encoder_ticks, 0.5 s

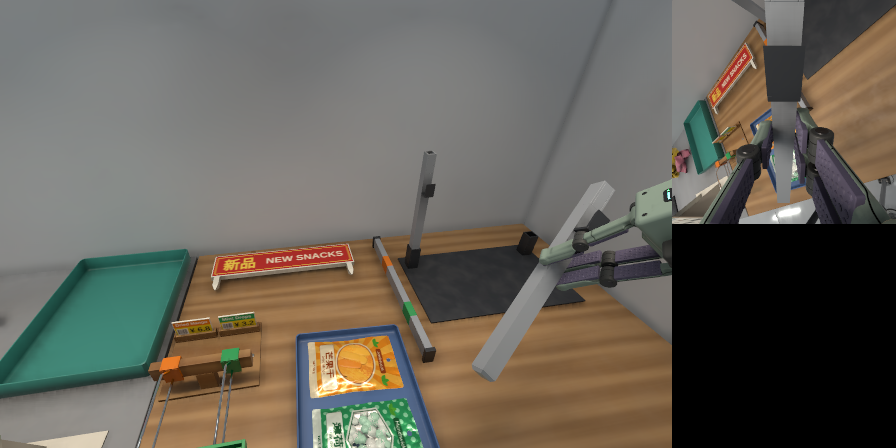R joints 105 100 -55 104 135 -88 -145, 574 -221 1100, 42 47 -77, -22 -78 -59, 19. Torso joints 599. Base. Head 9 33. Camera 244 13 1349, 83 12 -55, 15 -99 0
3240,3182,1421,3235,3579,1043,403,19,599,0,0,2048,2145,2427

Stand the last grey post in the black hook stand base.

3144,3148,1402,3313,3354,1326,332,10,600,0,0,2048,2147,2426
